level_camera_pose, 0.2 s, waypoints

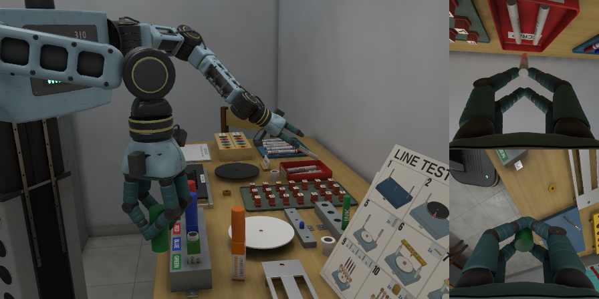R -103 273 530, 0 100 0, 94 0 -35, 0, tips 19 0 127, 19 6 132, -19 0 127, -19 -6 133. L 231 353 1272, 80 56 22, -26 -1 96, 9, tips 19 12 130, 19 -14 131, -19 -5 128, -19 6 128. Base. Camera 487, -1 29 96, 100 2 0
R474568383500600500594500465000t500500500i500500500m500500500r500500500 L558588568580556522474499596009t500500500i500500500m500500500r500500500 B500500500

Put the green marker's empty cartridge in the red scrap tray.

Rt499531473i500451440m500459450r500550437 L561597571582553523473500596000t500486494i500523489m500514492r500487492
